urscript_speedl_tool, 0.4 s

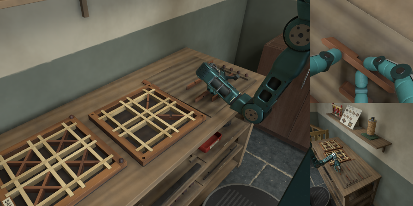R 324 709 1029, 27 93 26, -66 38 -66, 27, tips 0 -40 153, 11 6 154, -11 7 153. Base. Camera 745, 0 60 80, 100 0 0

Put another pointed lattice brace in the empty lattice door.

speedl(in_tool([0.000, -0.004, -0.008, 0.00, 0.00, 0.00]), a=5)
rq_move(234)
set_thumb([0.000, 0.000, 0.000])
set_index([-0.002, -0.003, -0.004])
set_middle([0.000, -0.003, -0.003])
set_base([0.000, 0.000, 0.000])
